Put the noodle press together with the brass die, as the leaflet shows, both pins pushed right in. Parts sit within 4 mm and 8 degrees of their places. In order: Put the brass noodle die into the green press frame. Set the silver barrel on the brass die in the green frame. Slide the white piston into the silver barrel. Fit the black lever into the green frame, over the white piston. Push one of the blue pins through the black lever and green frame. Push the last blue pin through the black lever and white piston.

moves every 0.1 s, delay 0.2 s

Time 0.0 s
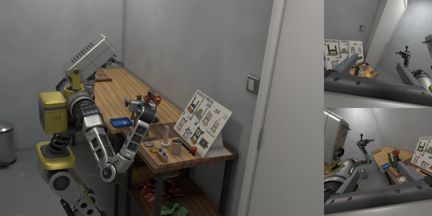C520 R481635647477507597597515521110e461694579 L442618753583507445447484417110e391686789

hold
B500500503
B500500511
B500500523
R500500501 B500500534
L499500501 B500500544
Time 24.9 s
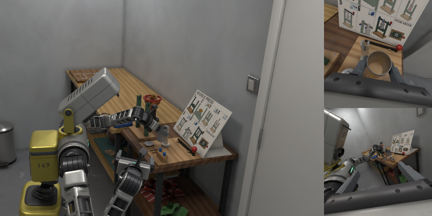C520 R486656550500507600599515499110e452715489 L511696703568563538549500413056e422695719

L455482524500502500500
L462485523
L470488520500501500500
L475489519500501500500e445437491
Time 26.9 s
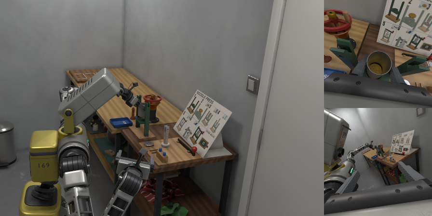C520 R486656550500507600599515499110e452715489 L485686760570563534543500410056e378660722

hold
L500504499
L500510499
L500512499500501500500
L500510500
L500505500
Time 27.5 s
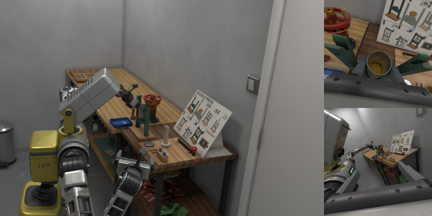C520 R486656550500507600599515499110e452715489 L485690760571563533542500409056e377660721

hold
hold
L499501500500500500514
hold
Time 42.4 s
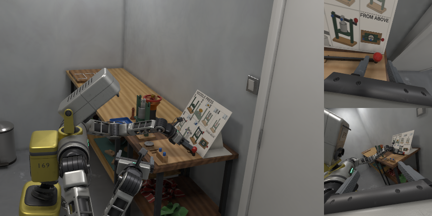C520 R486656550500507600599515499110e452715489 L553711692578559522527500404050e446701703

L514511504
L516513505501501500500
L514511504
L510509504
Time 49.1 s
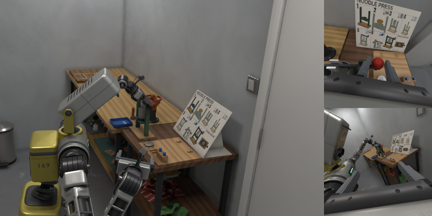C520 R486656550500507600599515499110e452715489 L496668734577561521526500404039e392673726

L484498467475481505493
L494508464470477506500e540513503
L499515465469476507500
L504520466468476507500
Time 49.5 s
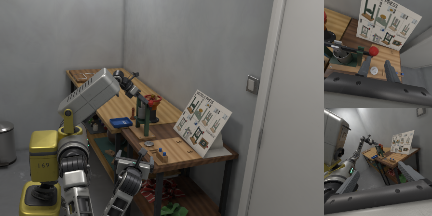C520 R486656550500507600599515499110e452715489 L487664723569570518546477414032e399675726

L508524467468476507500e525507499
L511526468468476506500e515505499
L512527470469476506500e513507498
L514528471469476507500
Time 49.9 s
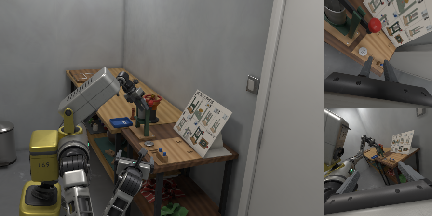C520 R486656550500507600599515499110e452716489 L488673708556583505574452453032e410678725

L516529473468476507500
L517530476468476506500
L518529478469475506500
L519529480469475506500
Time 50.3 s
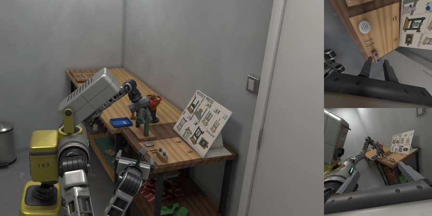C520 R486656550500507600599515499110e452715489 L494685696549586484587451506032e414684724

L521529482469476506500
L521528486470477506500
L521526488472479505500
L517521491478483504500
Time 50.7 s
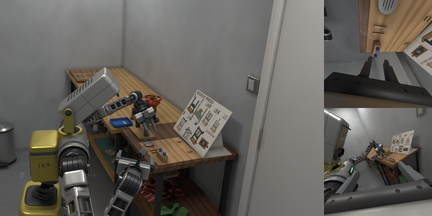C520 R486656550500507600599515499110e452715489 L504699687550578462578479559032e415692722

L512514494485488503500
L506507498492493501500
L503503499497497500500
L501501500499499500500
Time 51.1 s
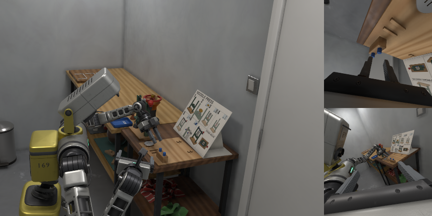C520 R486656550500507600599515499110e452715489 L509705684554570454566498575032e414697720

hold
hold
hold
hold
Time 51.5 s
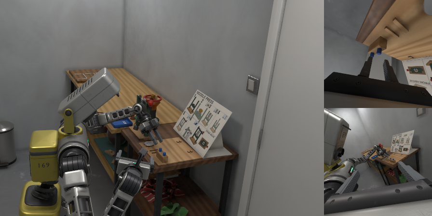C520 R486656550500507600599515499110e452715489 L510706684555569453565500576032e414697720

L506510495500500500497
L511520491
L510522492
L505517496
L502509498
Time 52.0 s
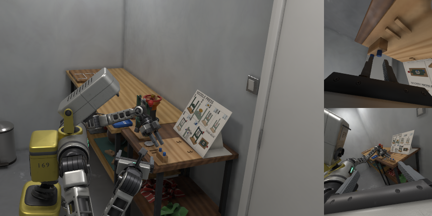C520 R486656550500507600599515499110e452715489 L513712681555569453565500576029e416700719

hold
L500500500
L500500500500500500471
hold
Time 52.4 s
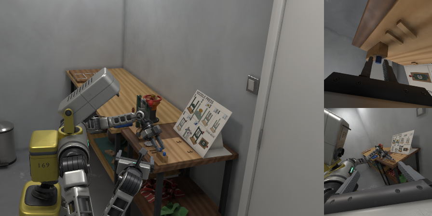C520 R486656550500507600599515499110e452715489 L513715681555569453565500576029e416701718

hold
hold
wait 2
L500487500
L499473501501501500500
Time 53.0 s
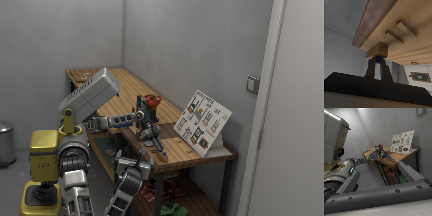C520 R486656550500507600599515499110e452715489 L513715681555569453565500576015e416701718

L494464507504504500500
L489464514509508499500
L479470526518515498500
L471477536525521498500
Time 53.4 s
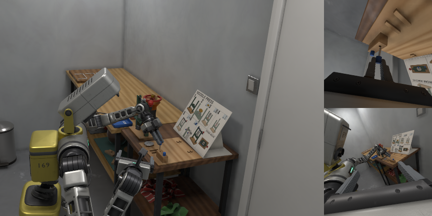C520 R486656550500507600599515499110e452715489 L511701684553572455569494572015e419695720

L467481543528524498500
L467482544529524497500
L467482544529524497500
L467483544529524497500
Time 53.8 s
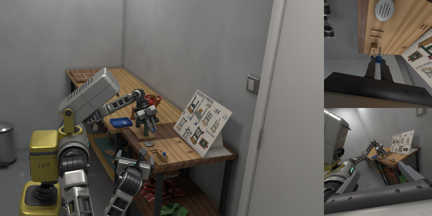C520 R486656550500507600599515499110e452715489 L497691703544586472588465532015e414685724

L467484545529525497500
L467484546530525497500
L467486546530525497500
L468488546530525497500
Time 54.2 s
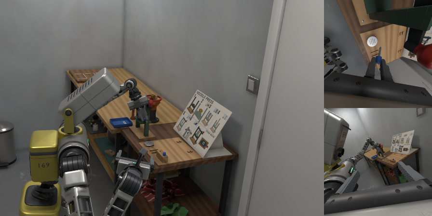C520 R486656550500507600599515499110e452715489 L485685721543590492589457489015e402677726

L468488546529525497500
L468488546529524497500e443460484
L468489546529524497500
L468490546529524497500
